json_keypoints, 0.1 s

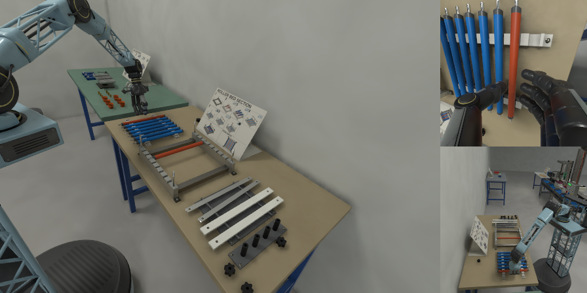R 794 205 924, -13 -32 -94, 34 87 -35, 26, tips 0 -25 176, 30 24 178, 0 24 178, -30 24 178. Base. Camera -107 -816 1519, 76 37 -53, 49 -87 10
{"arm": {"points": [809.3, 243.4, 1036.5, 786.4, 184.5, 932.0, 802.0, 224.5, 916.1], "thumb": [0.0, -25.5, 175.5], "index": [30.3, 23.6, 178.2], "middle": [0.0, 23.5, 178.1], "ring": [-30.3, 23.5, 178.1]}, "base": [0.0, 0.0, 0.000]}

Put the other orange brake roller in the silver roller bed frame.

{"arm": {"points": [807.8, 242.1, 1029.3, 784.8, 183.2, 924.8, 800.5, 223.3, 908.8], "thumb": [0.0, -25.1, 175.4], "index": [30.3, 23.2, 178.1], "middle": [0.0, 23.1, 178.0], "ring": [-30.3, 23.1, 178.0]}}
